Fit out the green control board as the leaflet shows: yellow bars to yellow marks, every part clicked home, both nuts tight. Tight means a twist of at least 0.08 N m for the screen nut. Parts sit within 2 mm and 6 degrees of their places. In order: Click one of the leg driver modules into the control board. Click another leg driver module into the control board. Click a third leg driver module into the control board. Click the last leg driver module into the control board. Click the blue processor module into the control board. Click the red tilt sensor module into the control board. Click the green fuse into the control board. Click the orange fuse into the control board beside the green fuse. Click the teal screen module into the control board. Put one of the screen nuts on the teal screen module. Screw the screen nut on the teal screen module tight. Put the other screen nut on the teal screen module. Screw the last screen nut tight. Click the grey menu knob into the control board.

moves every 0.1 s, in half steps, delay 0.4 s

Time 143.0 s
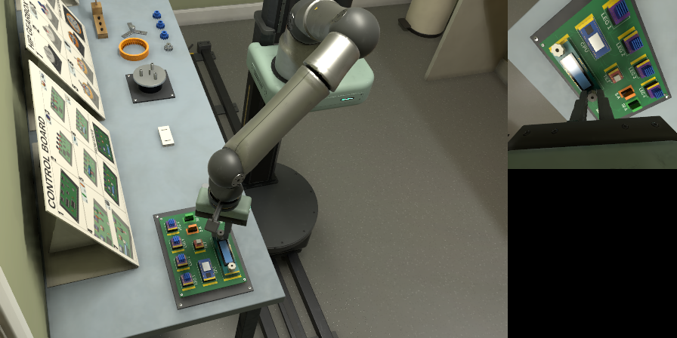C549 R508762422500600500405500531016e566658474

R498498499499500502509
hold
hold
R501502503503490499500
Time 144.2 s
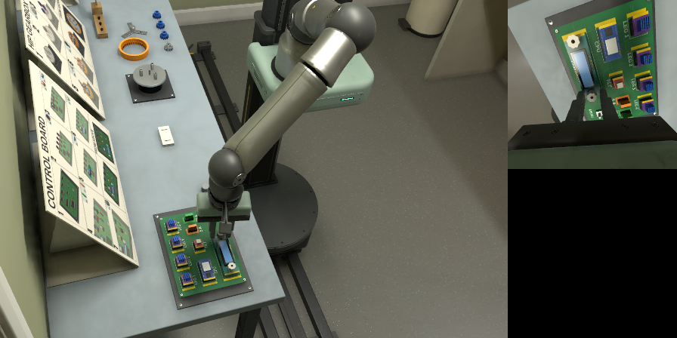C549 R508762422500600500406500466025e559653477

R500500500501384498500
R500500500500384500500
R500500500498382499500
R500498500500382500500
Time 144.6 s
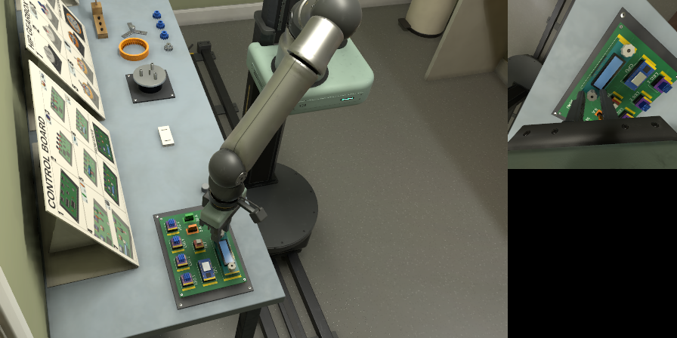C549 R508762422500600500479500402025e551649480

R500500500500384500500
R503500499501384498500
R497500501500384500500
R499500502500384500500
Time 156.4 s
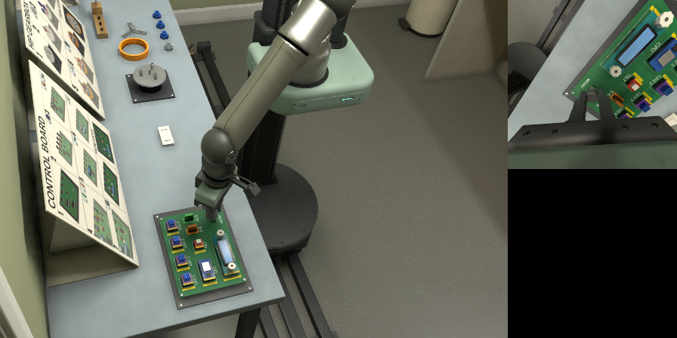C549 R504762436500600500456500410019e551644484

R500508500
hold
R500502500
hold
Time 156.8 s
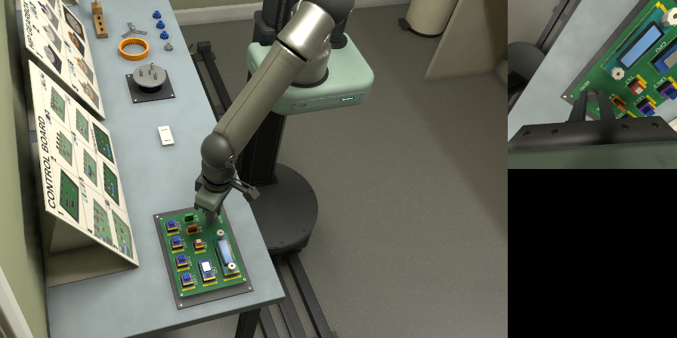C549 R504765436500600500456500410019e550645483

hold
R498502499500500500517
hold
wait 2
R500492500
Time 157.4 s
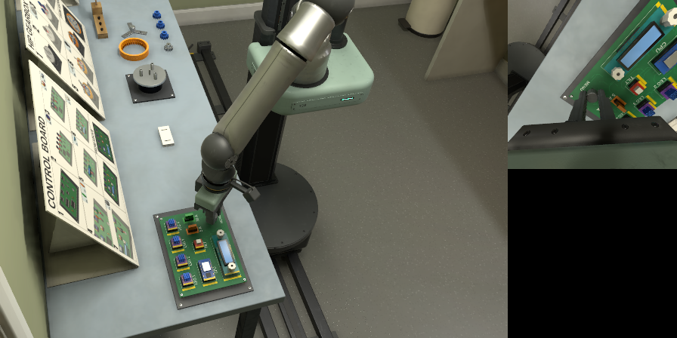C549 R504765436500600500456500410027e550645483

R500480500
R502460501
R502438501
R500420500
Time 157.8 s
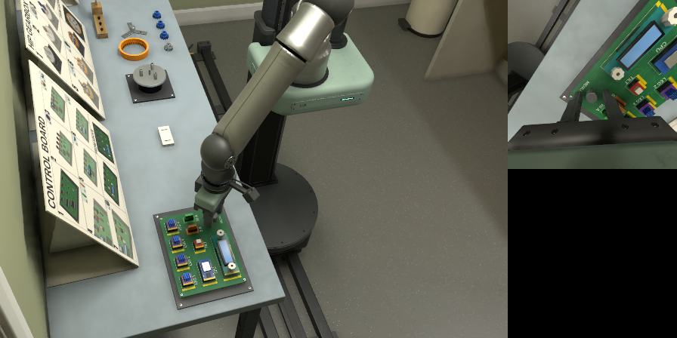C549 R503765435500600500456500410036e550645483

R498412499
R498422499
R500440500
R500464500
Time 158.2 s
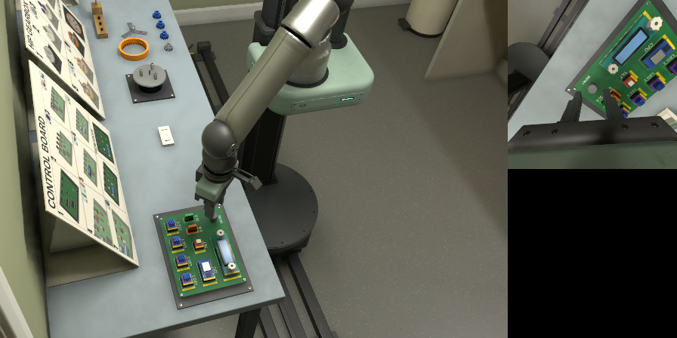C549 R504749436500600500456500410036e553639489

R500484500
hold
hold
hold
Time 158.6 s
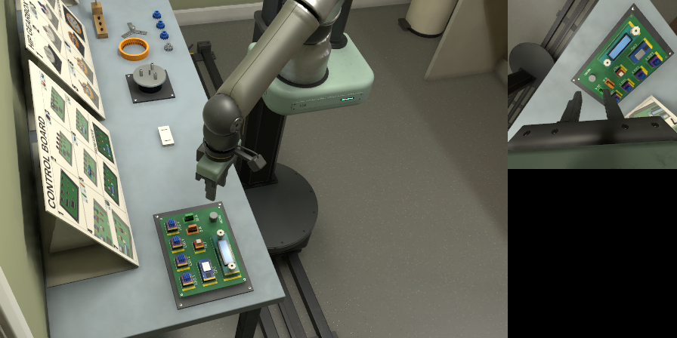C549 R503738436500600500456500410036e554633495

hold
hold
hold
hold
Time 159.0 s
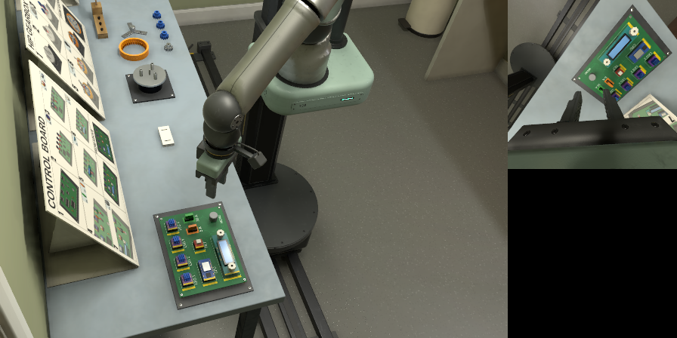C549 R503737436500600500456500410036e554633495

hold
hold
hold
hold
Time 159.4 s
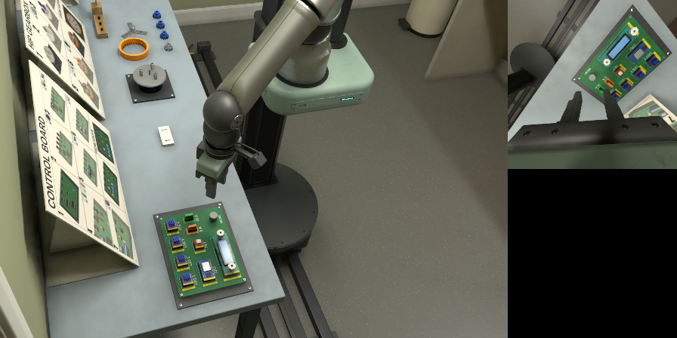C549 R503738436500600500456500410036e554633495

done
